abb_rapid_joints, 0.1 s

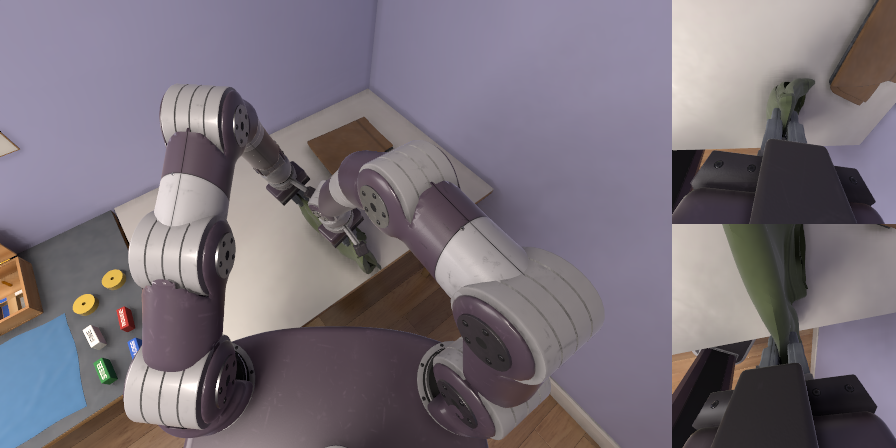R joints -33 15 61 73 -31 32 16, 417 -30 952, 19 -20 -96, 66 -70 27, 15. L joints -5 50 5 97 41 18 11, 538 98 953, 21 -23 -95, 65 -69 31, 11. Torso joints 803. Base. Head 0 58. Camera 12 1 1664, 53 0 -85, 0 -100 0
T_ROB_R: MoveAbsJ [-33.0,15.5,61.0,72.8,-30.9,31.6,16.2], vmax, fine, tool0;
T_ROB_R: g_MoveTo 15.1;
T_ROB_L: MoveAbsJ [-5.4,50.2,5.2,96.6,41.2,18.4,10.6], vmax, fine, tool0;
T_ROB_L: g_MoveTo 10.7;
Set_torso [802.9];
Set_base [0.0,0.0,0.0];
Set_head [0.1,57.9];

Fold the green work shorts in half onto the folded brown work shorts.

T_ROB_R: MoveAbsJ [-31.0,14.3,58.0,73.6,-28.9,34.7,12.6], vmax, fine, tool0;
T_ROB_R: g_MoveTo 8.8;
T_ROB_L: MoveAbsJ [-6.2,49.3,2.9,95.9,36.9,20.8,15.6], vmax, fine, tool0;
T_ROB_L: g_MoveTo 5.8;
